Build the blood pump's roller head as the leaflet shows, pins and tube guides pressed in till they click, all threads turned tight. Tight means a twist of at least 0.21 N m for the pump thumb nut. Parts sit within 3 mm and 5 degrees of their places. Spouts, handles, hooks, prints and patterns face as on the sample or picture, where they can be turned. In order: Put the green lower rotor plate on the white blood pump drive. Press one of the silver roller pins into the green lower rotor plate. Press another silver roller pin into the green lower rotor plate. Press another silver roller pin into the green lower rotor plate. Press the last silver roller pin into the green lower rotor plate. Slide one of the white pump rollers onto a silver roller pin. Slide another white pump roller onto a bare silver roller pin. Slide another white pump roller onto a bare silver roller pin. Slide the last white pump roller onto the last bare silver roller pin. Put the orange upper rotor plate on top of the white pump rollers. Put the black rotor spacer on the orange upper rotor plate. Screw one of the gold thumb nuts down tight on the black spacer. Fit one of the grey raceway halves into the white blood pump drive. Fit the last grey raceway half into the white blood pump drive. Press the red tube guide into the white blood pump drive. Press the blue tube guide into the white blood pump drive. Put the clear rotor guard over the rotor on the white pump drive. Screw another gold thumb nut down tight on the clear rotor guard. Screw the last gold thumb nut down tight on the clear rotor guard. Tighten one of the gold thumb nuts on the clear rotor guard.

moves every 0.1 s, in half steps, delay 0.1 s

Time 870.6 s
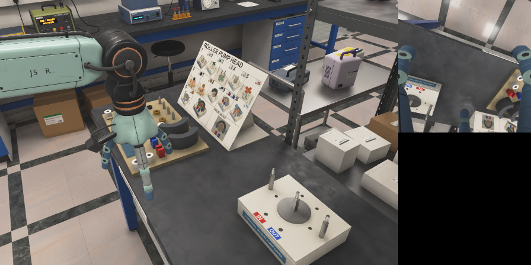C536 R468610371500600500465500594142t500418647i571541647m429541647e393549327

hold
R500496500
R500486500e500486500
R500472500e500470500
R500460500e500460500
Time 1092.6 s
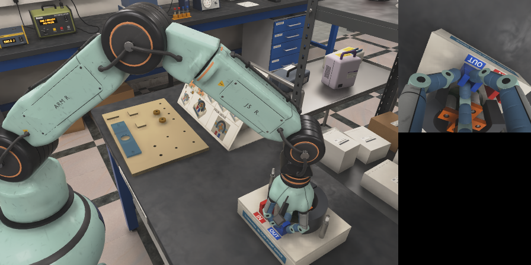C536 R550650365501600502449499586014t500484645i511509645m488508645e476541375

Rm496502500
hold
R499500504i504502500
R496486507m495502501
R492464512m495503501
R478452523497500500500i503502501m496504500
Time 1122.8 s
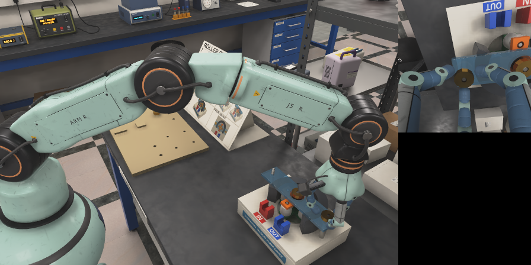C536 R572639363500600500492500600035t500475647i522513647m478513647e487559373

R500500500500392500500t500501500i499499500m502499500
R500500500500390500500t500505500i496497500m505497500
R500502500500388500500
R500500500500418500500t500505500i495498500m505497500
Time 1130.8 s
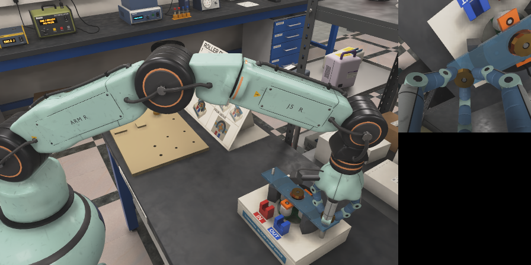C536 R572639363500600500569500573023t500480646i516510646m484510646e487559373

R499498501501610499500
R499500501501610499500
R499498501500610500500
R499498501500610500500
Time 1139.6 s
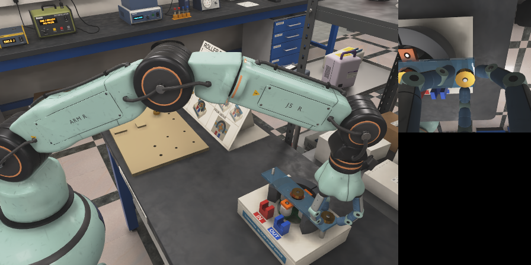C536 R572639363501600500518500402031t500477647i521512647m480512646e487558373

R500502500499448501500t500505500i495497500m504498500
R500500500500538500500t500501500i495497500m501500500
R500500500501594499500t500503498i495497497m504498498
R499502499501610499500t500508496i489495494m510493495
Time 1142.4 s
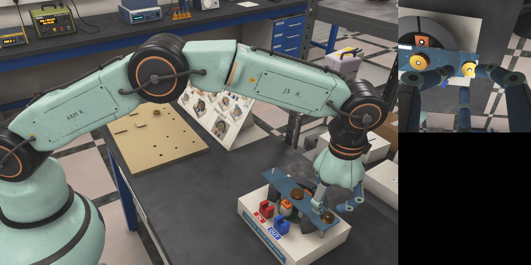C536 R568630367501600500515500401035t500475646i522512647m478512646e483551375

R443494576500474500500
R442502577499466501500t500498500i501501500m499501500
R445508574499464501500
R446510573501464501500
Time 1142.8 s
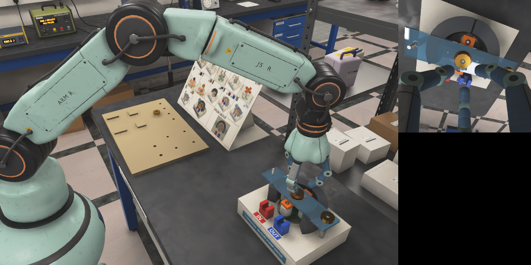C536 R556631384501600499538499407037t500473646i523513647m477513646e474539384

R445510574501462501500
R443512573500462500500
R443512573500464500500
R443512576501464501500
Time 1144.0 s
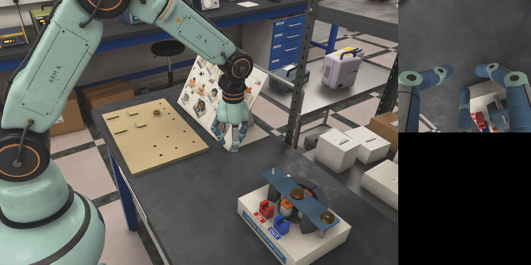C536 R519639433501600500595499468038t500473646i523513647m477513646e454526405

R443512573500462500500
R445512574501464501500
R443514576501464501500
R445512574501464501500
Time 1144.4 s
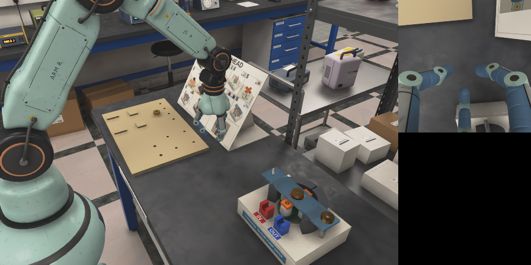C536 R506642450501600500600499496038t500473646i523513647m477513646e449526412

R445512571501464501500
R445512571500464500500
R445512574500462500500
R443512576501462501500
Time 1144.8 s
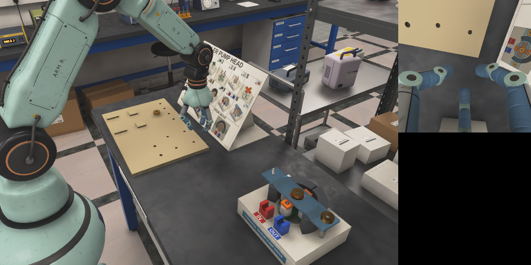C536 R494644466501600500597499524038t500473646i523513647m477513646e445527420

R445514574501464501500
R445514574500464500500
R443512576500462500500
R443512573501464501500
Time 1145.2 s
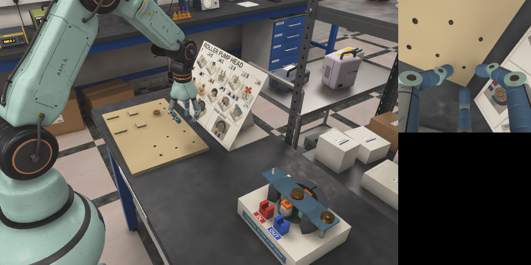C536 R481647483501600499586500551038t500473646i523513647m477513646e441531428

R443512573501464501500
R445514574501462501500
R445514574501462501500
R443514573500464500500
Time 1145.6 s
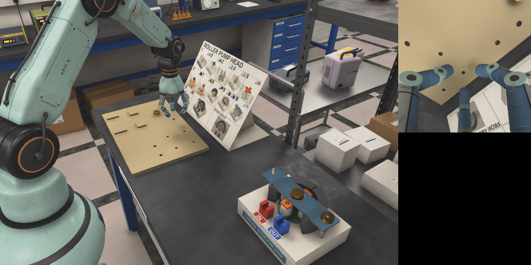C536 R469650499500600500569500573038t500473646i523513647m477513646e437536437

R442514574500462500500
R446516573501464501500
R446520573501466501500
R447526569500470500500
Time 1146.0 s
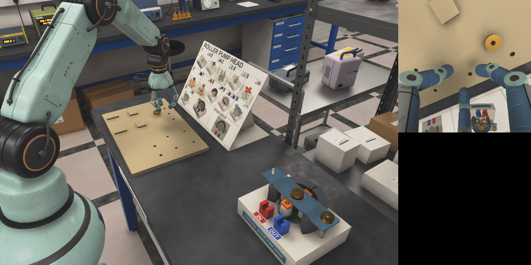C536 R457654515500600499546500589038t500473646i523513647m477513646e432544447

R458530554500482500500
R470530538501494501500
R487518520
hold
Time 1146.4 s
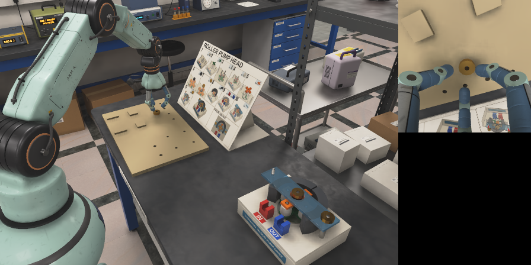C536 R450659524500600499538501592038t500473646i523513647m477513646e429552454

hold
hold
R501516499
R499530499t500505500i495497500m504498500
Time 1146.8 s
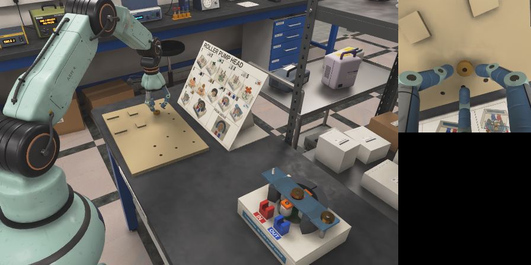C536 R450660524500600500539500592038t500473646i523513647m477513646e429552454

R499534499
R500528500t500505500i495497500m504498500
R500518500t500505500i495497499m504498500
R500504500t500505500i495497499m504498500
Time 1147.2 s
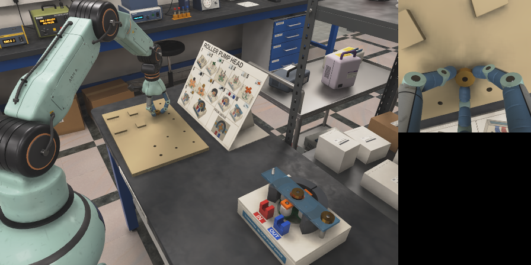C536 R450666524500600500539500592027t500479647i518510647m481511646e430555456

Rt500501500i499499500m500499500
Rt500504498i493496497m506496497
Rt500509495i486492493m512492493
Rt500513494i482490490m517491491
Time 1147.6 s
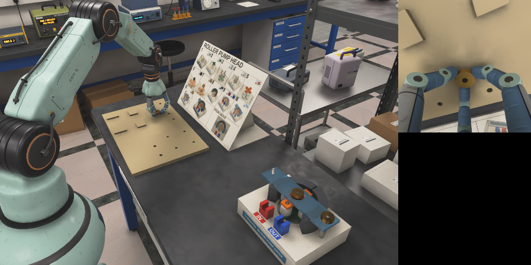C536 R450666524500600500539500592024t500480646i517510647m482510646e430555455

R500496500i484490491m516492492
R504476496t500510496i486492493m513494494
R511456485500498500500t500507497i489493494m511496496
R531452461500492500500
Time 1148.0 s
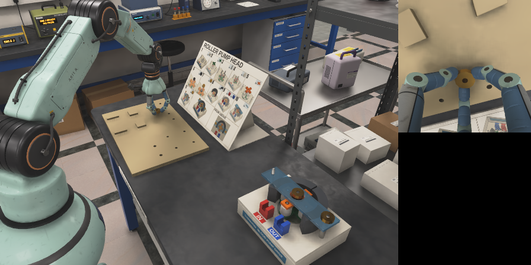C536 R451661523500600500538500592023t500480646i517510647m482510646e430551453

R551456436500482500500m511495495
R562464424500474500500t500508496i488492493m512494494
R565472421500466500500t500510496i486492493m513493494
R565478421497464500500t500511495i484491492m515493493
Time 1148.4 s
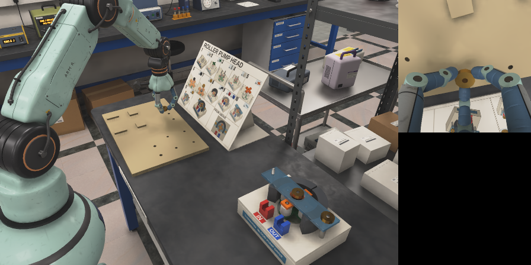C536 R464653507500600501520499598023t500480646i517509646m483510646e435540443

R566480420497464500500t500512495i483491491m515492492
R568482418499462499500
R566482420500462500500
R565482421500462500500
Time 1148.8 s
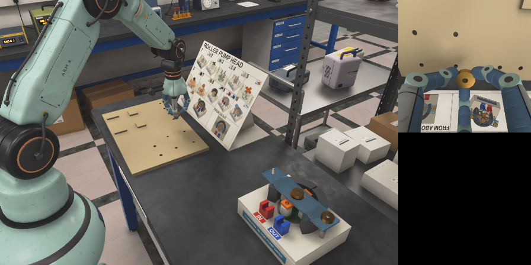C536 R478649489500600501492499600023t500481646i517510646m483509646e441533432

R566482420499462499500
R565484418497464500500
R566482417497462500500
R568482418499462499500i484489491m516494492
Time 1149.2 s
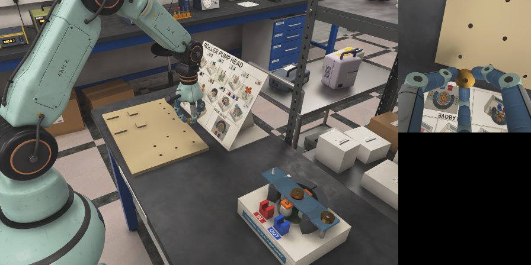C536 R493646471500600500464500593023t500481646i517510646m483509646e446529422

R566482420500462500500
R565482421500464500500
R568482418499462499500
R566482417499462499500
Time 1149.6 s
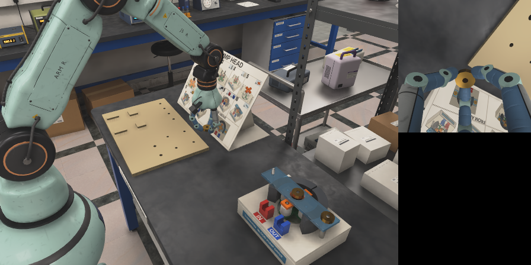C536 R507642453500600500439499579023t500481646i517509646m483510646e450527414

R568482418499462499500
R566482420499462499500
R566484420499462499500i483491491m514492493
R566482420500462500500
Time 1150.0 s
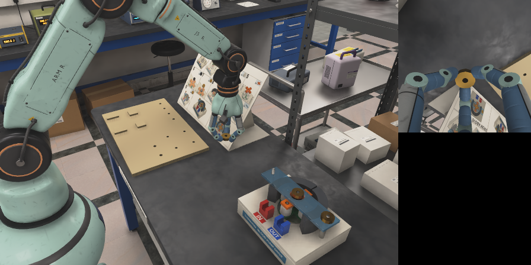C536 R522638435500600500419500558023t500481646i517509646m483510646e456528406

R565482418500464500500
R568484418499462499500
R568486418499462499500
R566488420499464499500
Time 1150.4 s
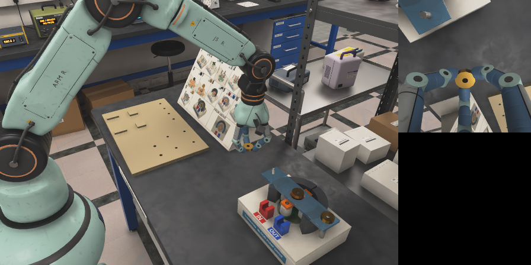C536 R537634417500600500406500534023t500481646i517510646m483510646e463531398

R564492423500466500500
R549502439500480500500
R535510456499492499500
R519508477
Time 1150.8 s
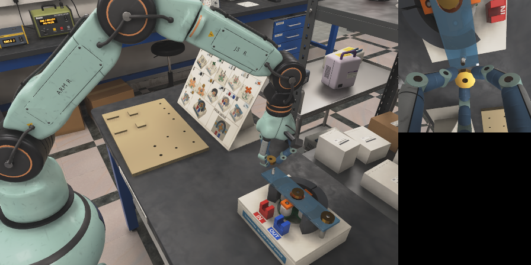C536 R548634403500600500402500518023t500481646i517510646m483510646e470536393

hold
Rt500507497i488493494m510497496
hold
hold
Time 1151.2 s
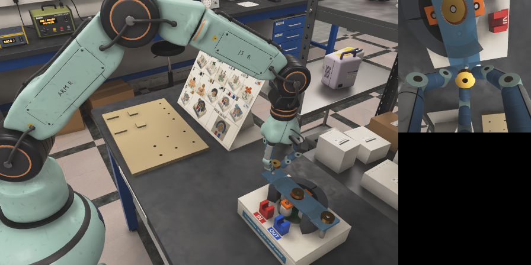C536 R549634402500600500402500518024t500480646i517509646m483510646e470536392

hold
R500502500
R499506499
R496510499t500509496i487493493m511495495
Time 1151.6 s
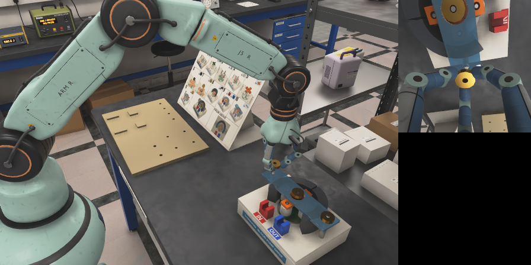C536 R549635402500600500402500518024t500480646i517509646m483510646e470536392

R497512500i486493493m512495495
R500510500
R500512500m512494494
R500510500i486492493
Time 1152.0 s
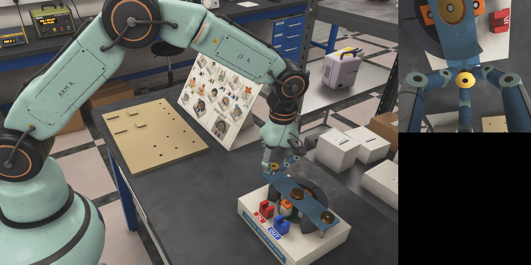C536 R548638402500600500402500518023t500481646i517510646m483510646e471537392

R500508500
R500506500
hold
Rt500510496i485492492m513495494
Rt500511495i483491491m515494493
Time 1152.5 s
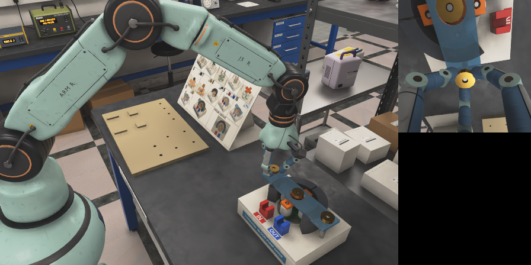C536 R548639402500600500402500518023t500481646i517510646m483510646e471537393

Rt500512495
R500502500500508500500
R500502500500546500500
R500502500500588500500
R499502501500606500500
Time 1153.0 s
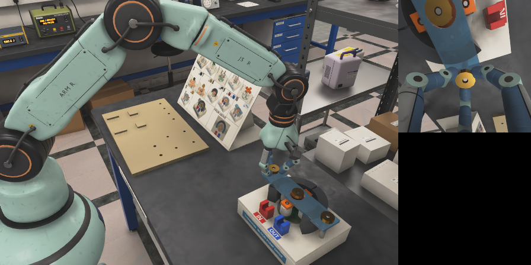C536 R548639402500600500413500550023t500481646i517509646m484511646e471538393

R499502501500608500500
R499502501501612499500
R499502501501612499500
R499500501501610501500i482493491m514492493
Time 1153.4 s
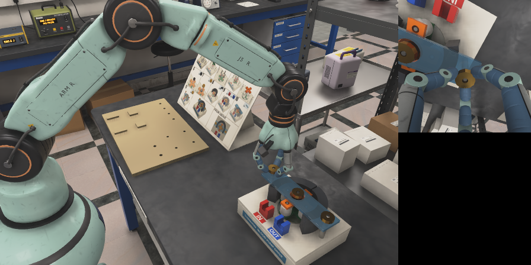C536 R548639402501600500478500598023t500481646i518509646m484511646e471537392

R500500503501610501500
R500502503500612500500
R500500503500614500500
R500500503500612500500
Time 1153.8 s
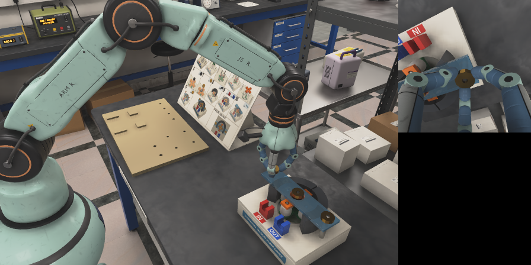C536 R548639402500600500557500582023t500480646i517509646m483510646e471537392

R500500503500612500500
R500500503500612500500
R501500501500610500500
R501500501501610499500
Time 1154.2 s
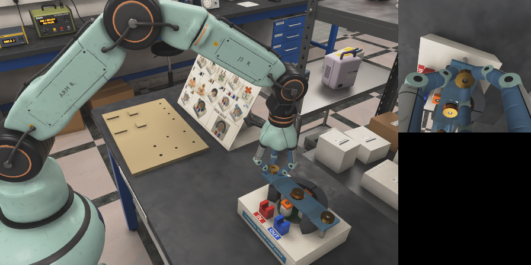C536 R548639402500600500599500512023t500481646i517509646m483510646e471537393

R501500501501610499500
R501500501500608500500
R501500501500612500500
R500500500500608500500
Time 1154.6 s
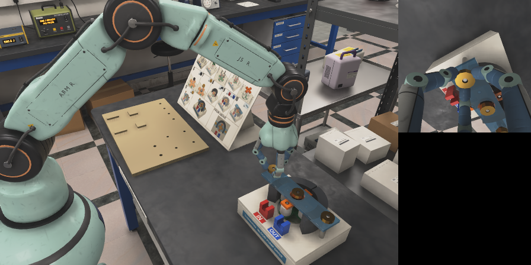C536 R548639402500600500575500434023t500481646i517510646m483510646e471537393

R500500500500608500500
R501500499500612500500
R500500500500608500500
R500500500500608500500
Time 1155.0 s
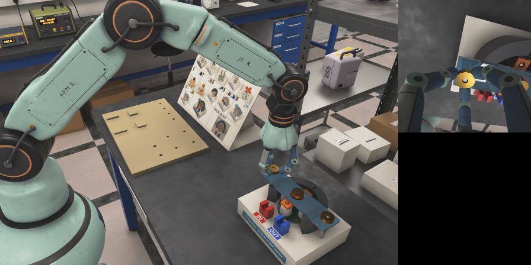C536 R548639402500600500503500400023t500481646i517510646m483510646e471537393

R500500500500608500500
R500498500500612500500
R499500499500610500500t500509496i487494494m511494495
R499500499500608500500t500503499i495498498m504498498
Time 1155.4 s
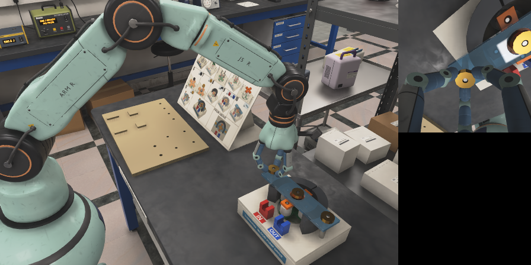C536 R548639402500600501428501431023t500481646i517510646m483510646e471537392

R499498499500594500500t500499500i501501500m499501500
R500498500500518500500t500497500i502502500m497502500
R499500501500436500500t500497500i503502500m497502500
R499500501500396500500
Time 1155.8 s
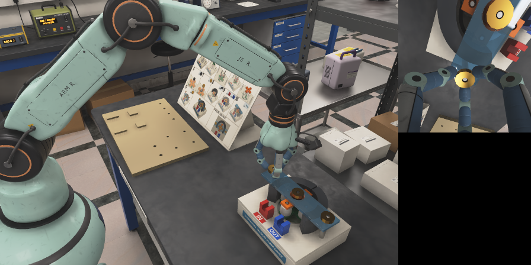C536 R548639402500600501418501442029t500478646i519511647m480512646e471537392

R500500500500388500500
R501500499500390500500
R500500500500392500500t500499500i501501500
R500500500500390500500m499500500
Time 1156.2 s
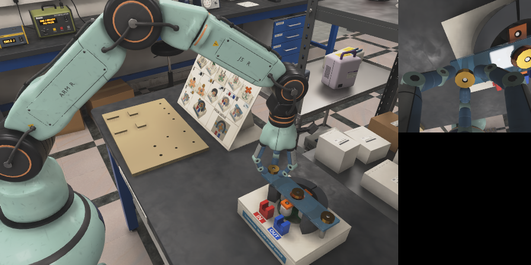C536 R548639402500600500488500401032t500476647i521512647m479513646e471537392

R500500500500388500500t500499500
R500500500500390500500t500499500
R500500500500388500500
R500500500500388500500t500499500
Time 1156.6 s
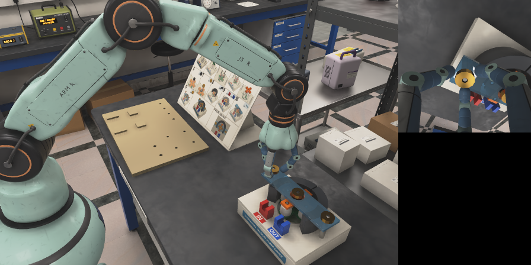C536 R548639402500600500566500425034t500475647i522513647m479513646e471537393

R500500500500390500500
R500500500500390500500
R500500500500388500500
R500500500500392500500
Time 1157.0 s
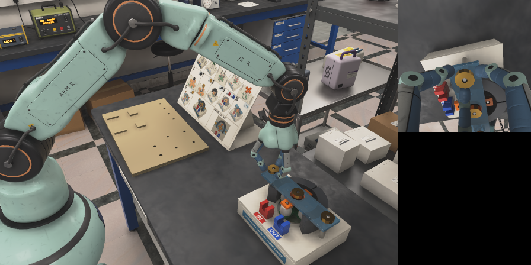C536 R548639402500600500600500499034t500475647i522513647m479513646e471537393

R500500500500390500500m499500500
R500500500500390500500
R500500500500392500500
R500500500500390500500
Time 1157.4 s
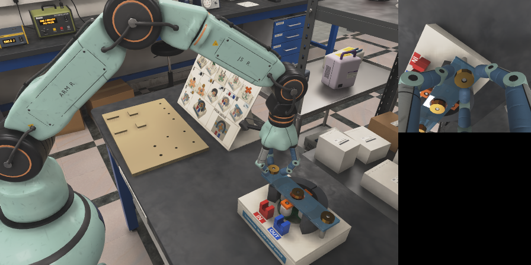C536 R548639402500600500568500574035t500475647i522513647m478513646e471537392

R500500500500390500500
R500500500500390500500
R500500500500390500500
R500500500500390500500
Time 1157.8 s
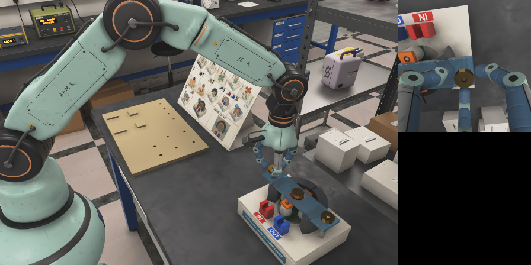C536 R548639402500600501491499600035t500475647i522513647m478513646e471537392

R500500500500390500500
R500500500499392499500
R500500500499390499500t500505500i495497500m504498500
R500500500500388500500
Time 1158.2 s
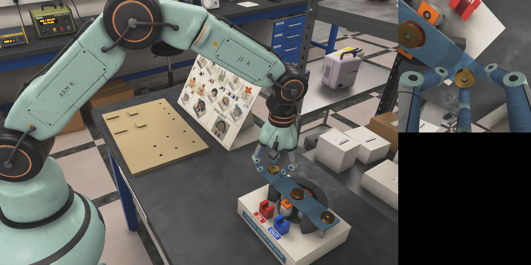C536 R548639402500600500420500560033t500475647i521512647m478512646e471537393

R500500500500398500500t500505500
R500500500500436500500t500500499i495497500m504498500
R500500500500476500500t500499500i499500500m501499500
Rt500505498i494495497m506497498
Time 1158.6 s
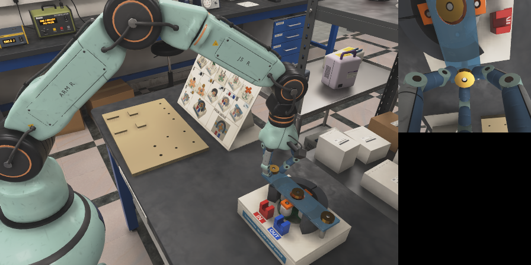C536 R548639402500600500401500514027t500478646i517511648m481510647e471537392

Rt500511496i488492493m512494494
R500500500500508500500t500514494i483489490m516491491
R500500500500546500500
R500500500500588500500t500508497i489493494m510494495
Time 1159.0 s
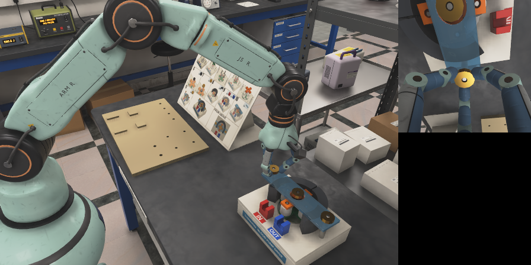C536 R548639402500600500404500529023t500480646i517510646m483510646e471537392

R500500500500608500500
R500500500500610500500t500510496i487492493m511493494
R500500500500610500500t500511495i485492492m513492493
R500498500500610500500t500513494i483491491m514492492
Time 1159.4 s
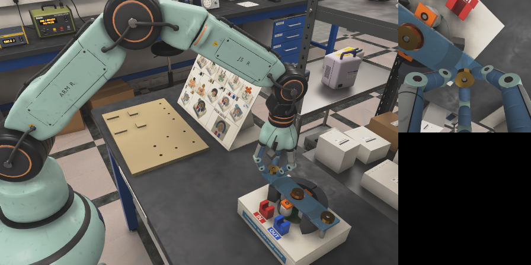C536 R548639402500600500455500589023t500480646i516510646m483510646e471537393

R500498500500612500500
R500500500500610500500t500512495
R500500500500612500500
R500498500500610500500
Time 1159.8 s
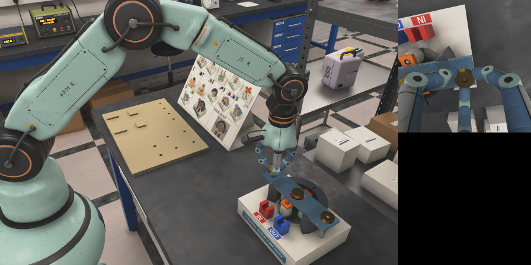C536 R548639402500600500537500593023t500480646i516510646m483510646e471538393

R500498500500612500500
R499500501501610499500
R499500501501610499500
R500498500500610500500
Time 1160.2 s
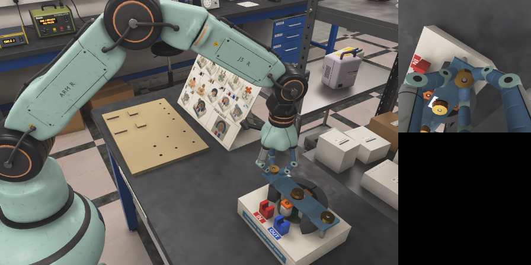C536 R548639402500600500594500534023t500480646i516511646m482510646e471537393

R500498500500610500500
R499500501500608500500
R499500501500610500500
R500498500500612500500
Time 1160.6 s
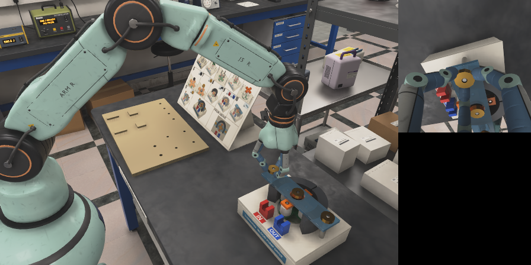C536 R548639402500600500589500454023t500481646i516511646m482510646e471538393

R500498500501612499500
R499500501501612499500
R499500501500612500500
R500498500500610500500
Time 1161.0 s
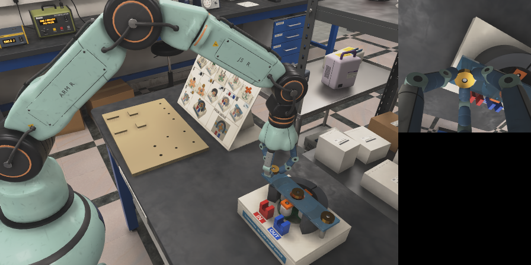C536 R548639402500600500525500403023t500481646i516511646m482510646e471537392

R500498500500612500500
R499498501500610500500
R500500500500610500500
R500500500500612500500t500509496i488492494m512494495
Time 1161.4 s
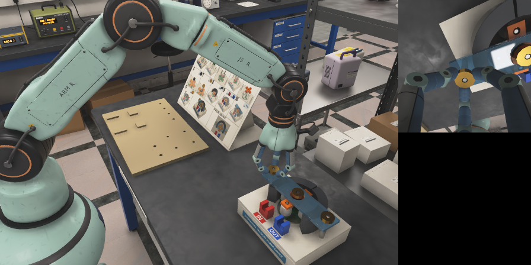C536 R548639402500600500444501417023t500481646i516511646m482510646e471537392

R499498501500610500500t500503499i496497499m504498499
R500498500500594500500t500499500i501501500m499500500
R500500500500518500500t500497500i502502500m497501500
R500500500499436501500t500497499i502502499m497501499
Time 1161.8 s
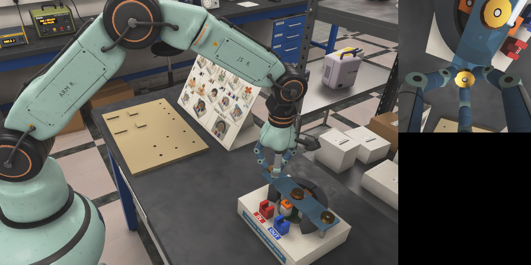C536 R548639402501600500410501457027t500479646i518512647m481511646e471537392

R500500500499398501500
R501500501500392500500t500499500
R500498500500390500500
R500498500500390500500t500499501i502500500m499500501
